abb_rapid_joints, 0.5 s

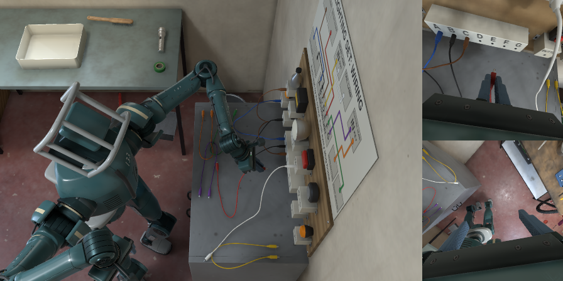R joints 160 49 -118 100 -42 111 -131, 322 -251 1340, 0 0 -100, 0 -100 0, 110. L joints 108 71 -113 122 56 -74 82, 484 356 1046, 53 24 -81, 43 -90 1, 11. Torso joints 452. Base. Camera 671 -365 2421, -26 46 -85, 88 47 -1
T_ROB_R: MoveAbsJ [160.4,48.9,-117.9,100.4,-42.2,110.6,-131.0], vmax, fine, tool0;
T_ROB_R: g_MoveTo 110.0;
T_ROB_L: MoveAbsJ [108.0,71.2,-112.8,121.5,56.2,-74.2,82.0], vmax, fine, tool0;
T_ROB_L: g_MoveTo 10.7;
Set_torso [451.6];
Set_base [0.0,0.0,0.0];

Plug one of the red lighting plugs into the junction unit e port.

T_ROB_L: MoveAbsJ [102.5,67.0,-113.4,107.1,56.3,-65.0,77.1], vmax, fine, tool0;
T_ROB_L: g_MoveTo 0.0;
